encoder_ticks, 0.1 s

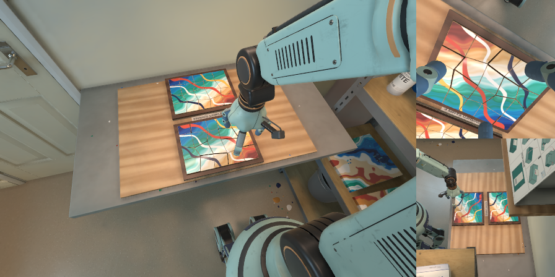R joints -7 -5 134 -1 43 -83, 291 35 192, 0 0 -100, 0 100 0, 90, tips 0 -53 147, 46 27 147, -45 26 146. Torso joints 273. Base. Camera 37 195 685, 47 -11 -87, -23 -97 0
1974,1990,3576,2037,2536,1103,90,0,-53,147,46,27,147,-45,26,146,273,0,0,2048

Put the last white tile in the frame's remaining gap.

done
